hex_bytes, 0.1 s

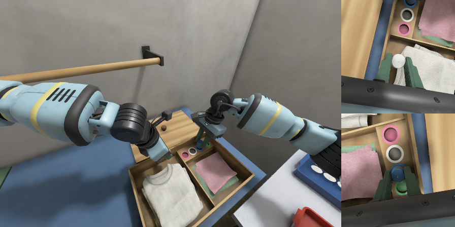R 132 409 318, -24 96 -12, -50 -1 87, 25. L -15 366 240, 37 90 22, 50 0 -86, 25. Base. Head 0 38. Camera 482, 0 61 79, 100 0 0

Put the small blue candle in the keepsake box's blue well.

7E7804814800800800CEF800800800800800800CF2800800800800800
